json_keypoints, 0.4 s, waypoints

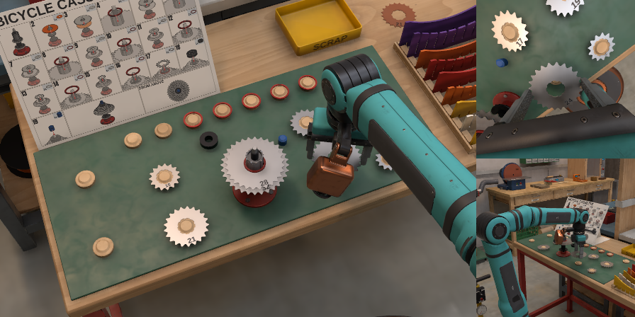R 478 76 74, 0 0 -100, -38 -93 0, 95. Camera -157 408 1143, 53 -11 -84, -24 -97 -2
{"arm": {"points": [477.5, 75.5, 194.2, 499.5, 128.9, 74.3, 456.0, 22.3, 74.2]}}

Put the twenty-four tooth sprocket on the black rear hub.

{"arm": {"points": [479.6, 114.6, 288.1, 499.6, 163.3, 168.1, 459.8, 65.8, 168.2]}}
